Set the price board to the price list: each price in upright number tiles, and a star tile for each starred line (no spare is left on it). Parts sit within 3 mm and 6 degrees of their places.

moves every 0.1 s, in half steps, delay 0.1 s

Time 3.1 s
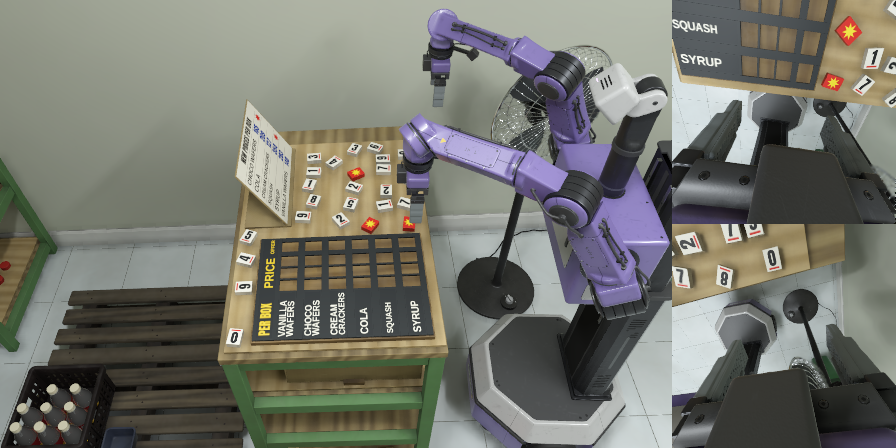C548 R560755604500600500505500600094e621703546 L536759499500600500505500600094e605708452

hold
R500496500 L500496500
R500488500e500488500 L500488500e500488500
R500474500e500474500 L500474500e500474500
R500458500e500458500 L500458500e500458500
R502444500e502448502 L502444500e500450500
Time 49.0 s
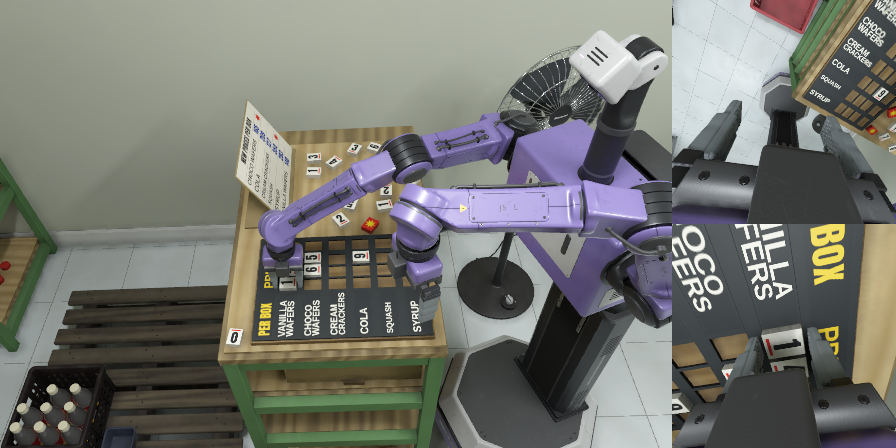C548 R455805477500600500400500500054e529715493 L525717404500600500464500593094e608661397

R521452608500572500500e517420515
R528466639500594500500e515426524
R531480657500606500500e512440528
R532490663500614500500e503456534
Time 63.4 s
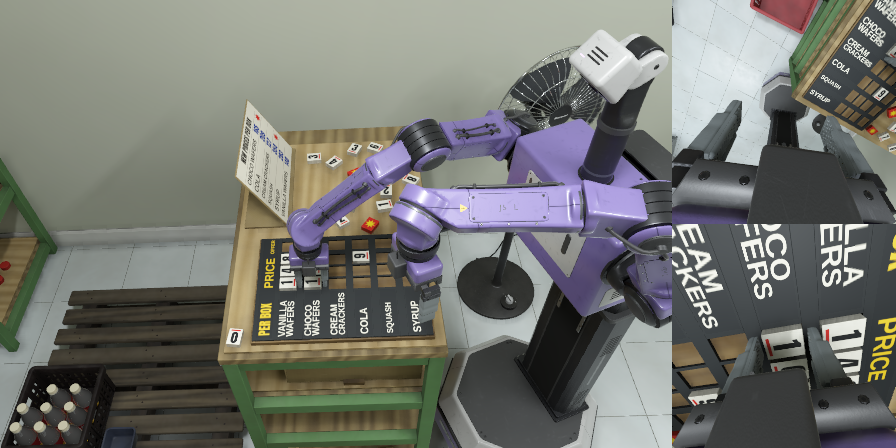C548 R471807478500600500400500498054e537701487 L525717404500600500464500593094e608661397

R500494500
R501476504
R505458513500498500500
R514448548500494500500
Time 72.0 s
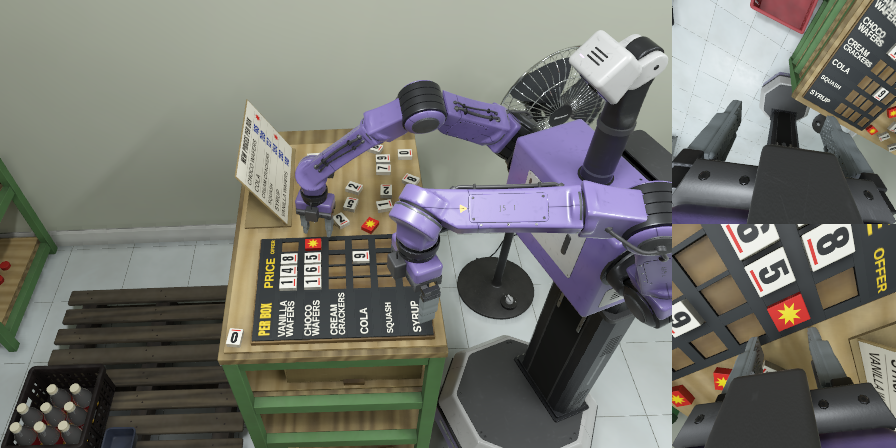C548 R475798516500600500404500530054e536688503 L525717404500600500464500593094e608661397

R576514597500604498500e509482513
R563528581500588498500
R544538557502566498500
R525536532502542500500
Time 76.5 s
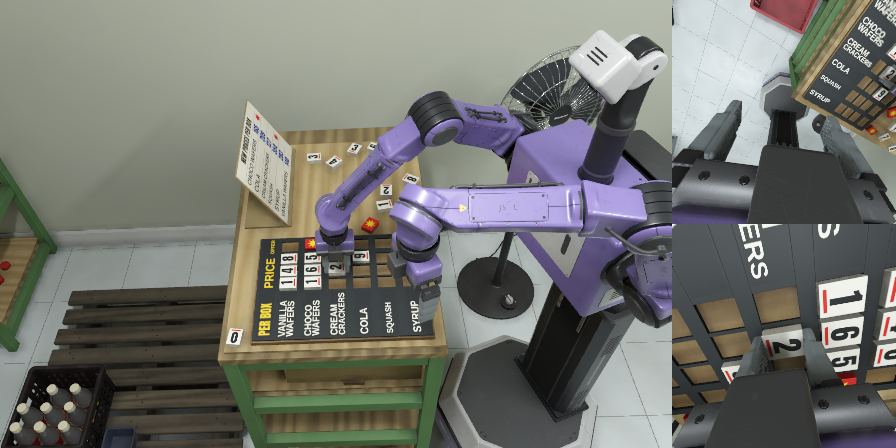C548 R486805487500600500400500498043e542687491 L525717404500600500464500593094e608661397

hold
hold
hold
R500502500500500500511
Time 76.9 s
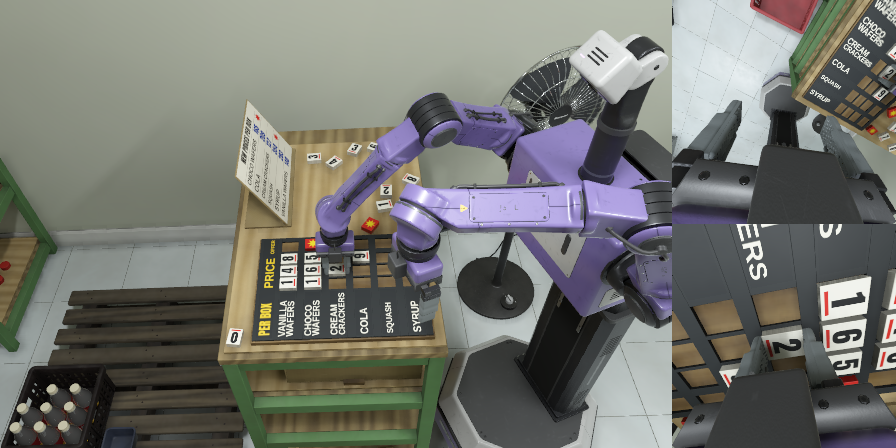C548 R486806487500600500400500498043e541688491 L525717404500600500464500593094e608661397

hold
hold
hold
R500496502
R503478504500502500500
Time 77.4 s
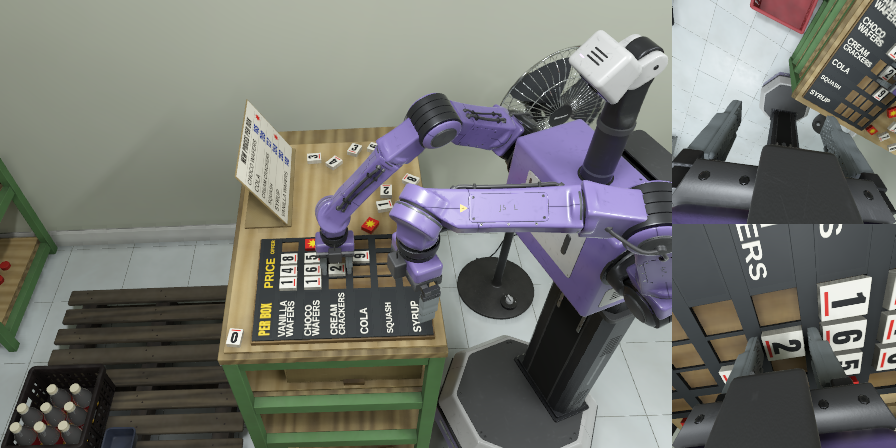C548 R486807487500600500400500498054e541688491 L525717404500600500464500593094e608661397

R508458509
R527446533500508500500
R550446559500512500500
R572458586500516500500e543436532
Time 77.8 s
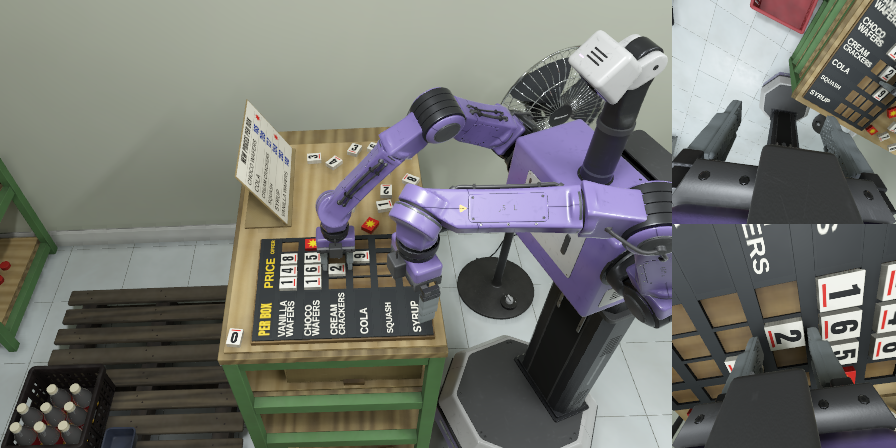C548 R487802489500600500400500500054e544684492 L525717404500600500464500593094e608661397

R585472599500518500500
R588486607502520498500
R591492608502522498500
R591498608502522498500
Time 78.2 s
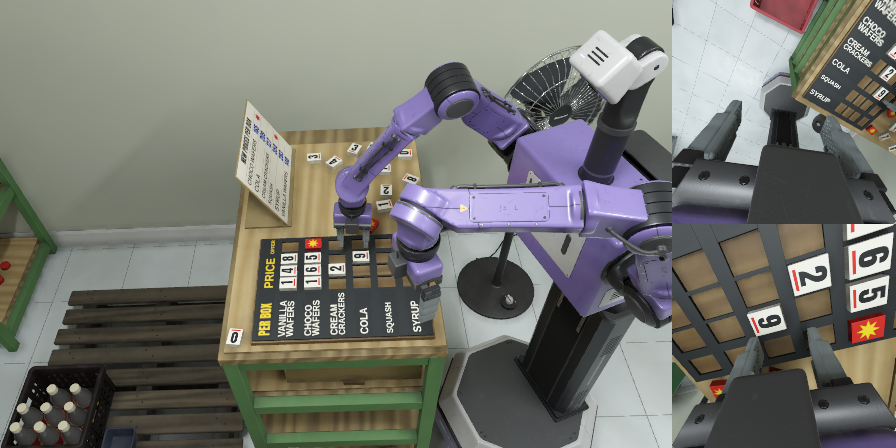C548 R500796504499600500400500509054e550674499 L525717404500600500464500593094e608661397

R591500608500522500500
R593502608500522500500e519470564
R593504608502520500500
R591508608502520500500
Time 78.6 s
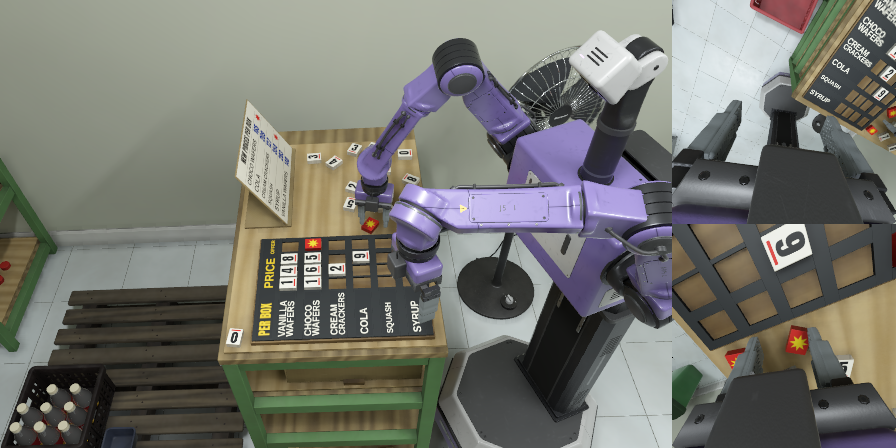C548 R514796521500600499402500521054e554668510 L525717404500600500464500593094e608661397

R591510608502520500500
R586516603502520498500
R580524594502518498500
R561532572502514498500
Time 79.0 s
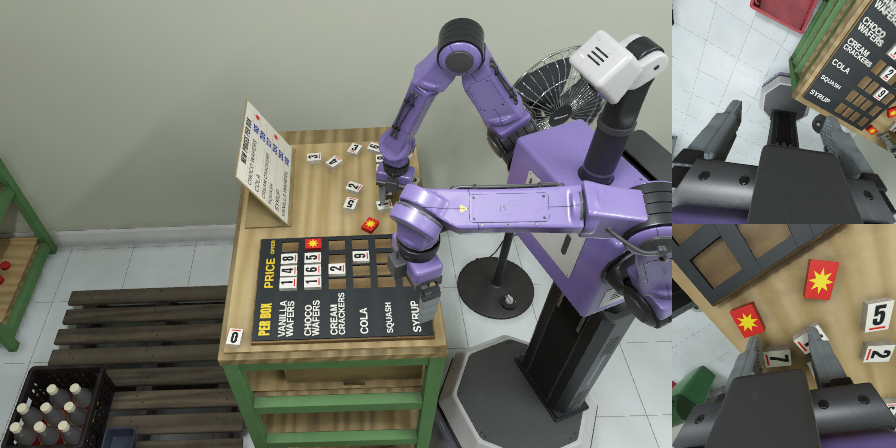C548 R528797539499600500405500532054e556665523 L525717404500600500464500593094e608661397

R540536547
R519528525502504500500
hold
R501506504
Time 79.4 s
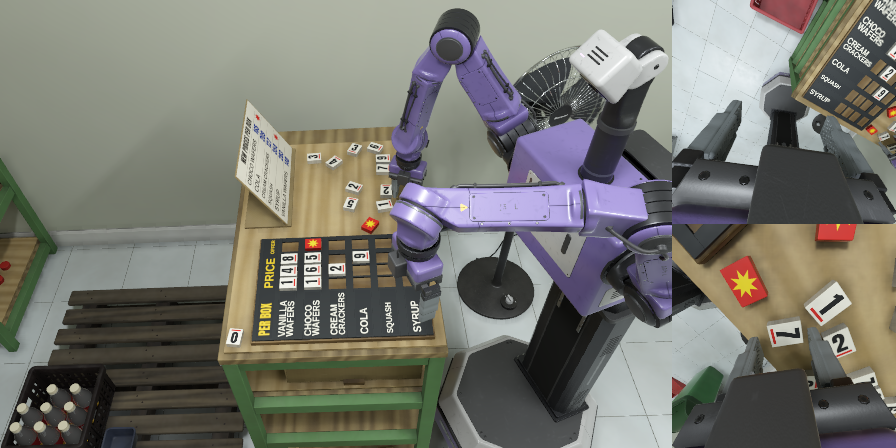C548 R537802548500600500408500538054e555667534 L525717404500600500464500593094e608661397

hold
hold
hold
R500516502
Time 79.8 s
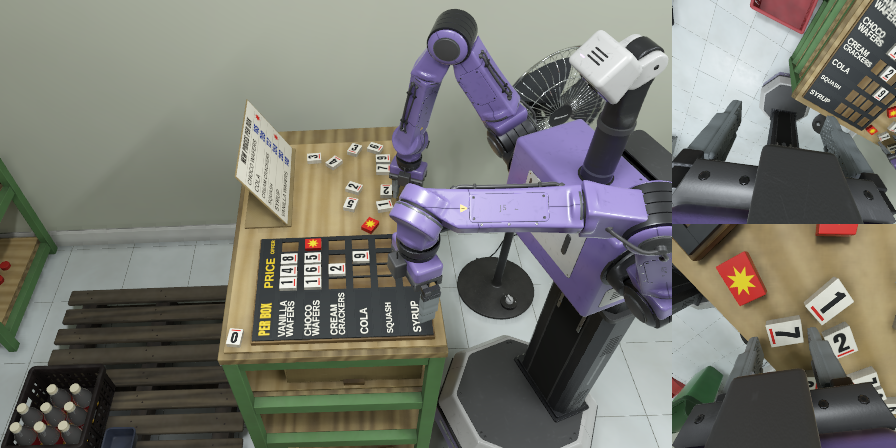C548 R537803548500600500408500538054e554667535 L525717404500600500464500593094e608661397

R498532502
R500540502
R498536502
R500522500
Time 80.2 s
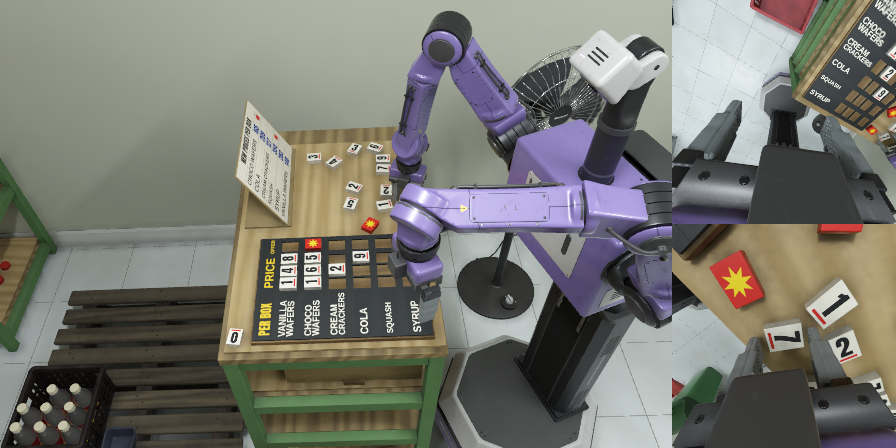C548 R537807549500600500408500538054e551670537 L525717404500600500464500593094e608661397

hold
hold
R502500500500500502460
R500500500500500500460
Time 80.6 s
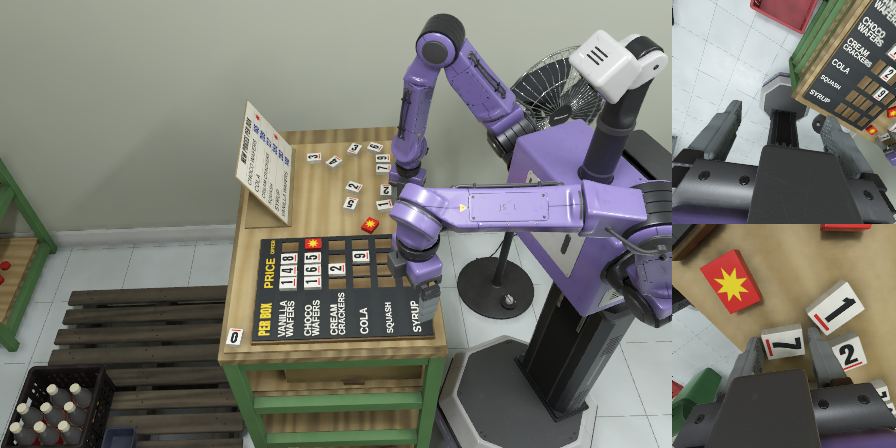C548 R537810549500600500408500538054e549672539 L525717404500600500464500593094e608661397

R500500500500500500460
R500500500500500500490
R500496500500500500490
R498478498500500500490
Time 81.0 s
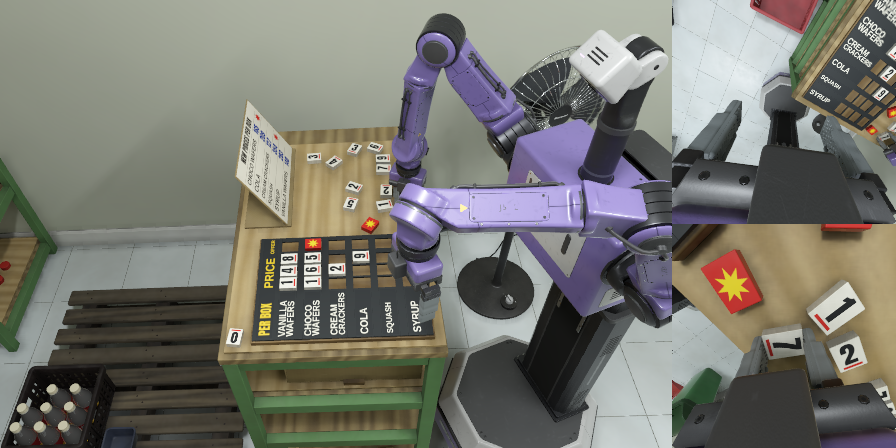C548 R537810549500600500408500538043e549672540 L525717404500600500464500593094e608661397

R493454493500498500500
R469440469500494500500
R444438442500486500500e527468401
R418452416500482500500e511484390
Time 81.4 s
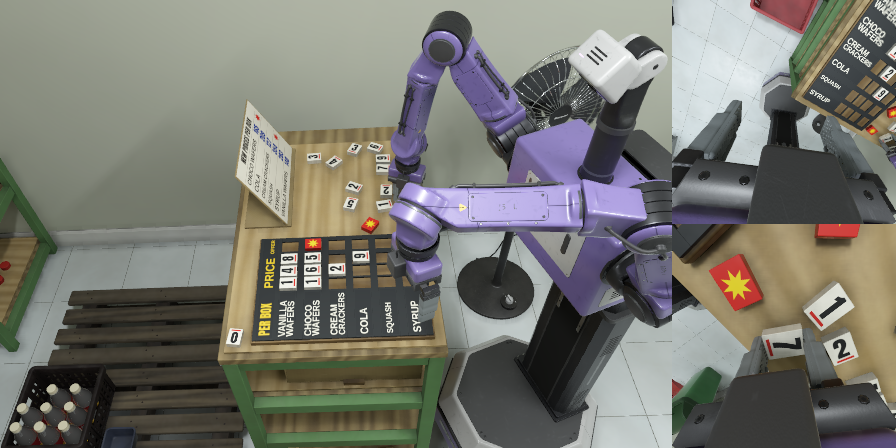C548 R535804548500600500407500537043e553668534 L525717404500600500464500593094e608661397

R403466401500478500500e498500396
R397480394498476500500e490514408
R397486392498474500500
R397492392498474500500
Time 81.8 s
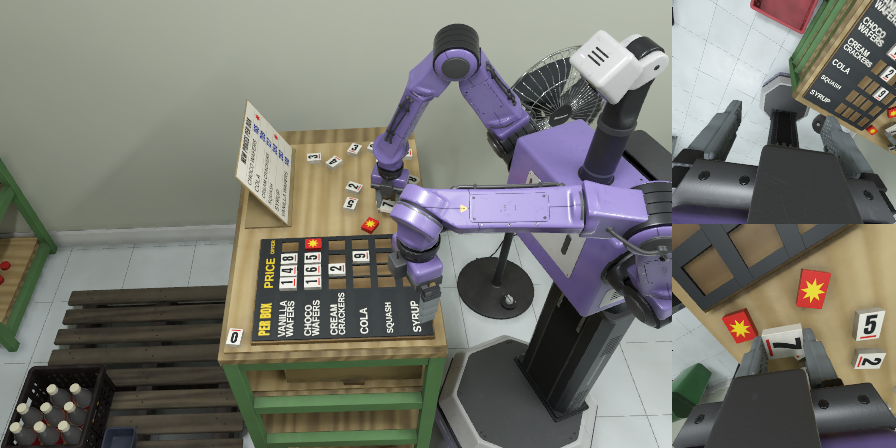C548 R521798533500600501404500527043e553667517 L525717404500600500464500593094e608661397

R397494390498476500500
R395496390498476500500
R395500390498476500500e471544445
R398506396498476500500e466550450
